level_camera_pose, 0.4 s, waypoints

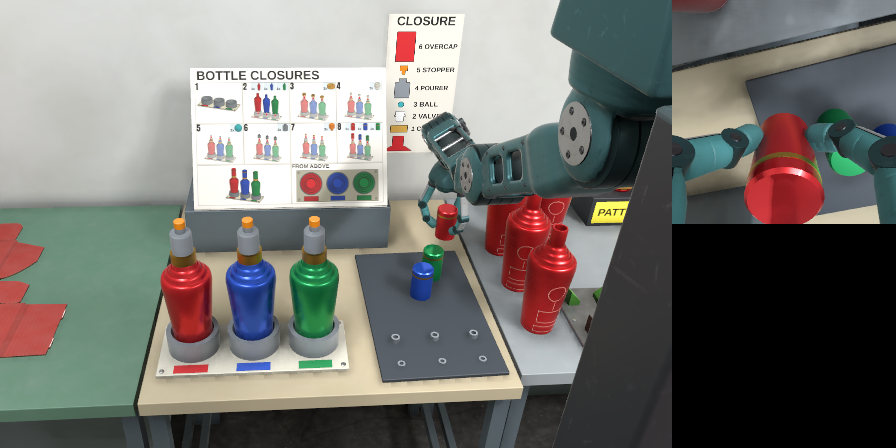R 254 733 1157, 0 100 -1, -62 -1 -79, 36, tips 0 -25 151, 22 13 151, -24 14 152. Base. Camera 839, 1 54 84, 100 -2 0
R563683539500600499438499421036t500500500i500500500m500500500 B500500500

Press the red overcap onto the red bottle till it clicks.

R563675539500600499438499421021t500526487i470483480m532481479
